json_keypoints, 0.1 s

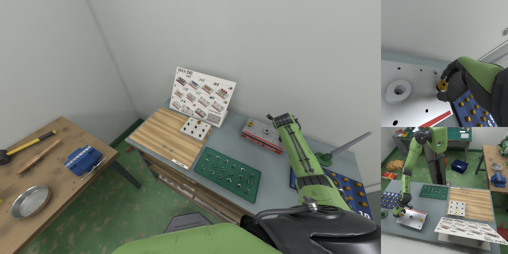R 453 -613 73, -8 -14 -99, 14 -98 13, 36, tips 15 21 124, 24 72 125, 6 72 126, -10 40 66. Base. Camera 126 -12 675, 63 -10 -77, -15 -99 0
{"arm": {"points": [462.2, -595.9, 191.3, 448.8, -586.0, 69.3, 456.7, -640.5, 76.6], "thumb": [14.7, 21.4, 124.3], "index": [24.2, 72.0, 125.0], "middle": [6.0, 71.9, 125.5], "ring": [-9.9, 40.1, 66.1]}, "base": [0.0, 0.0, 0.000]}

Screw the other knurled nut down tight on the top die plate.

{"arm": {"points": [462.3, -595.8, 191.2, 449.6, -586.4, 69.2, 457.3, -639.7, 76.4], "thumb": [14.8, 23.4, 124.3], "index": [24.2, 70.6, 125.0], "middle": [6.0, 69.3, 125.6], "ring": [-9.9, 40.1, 66.2]}}
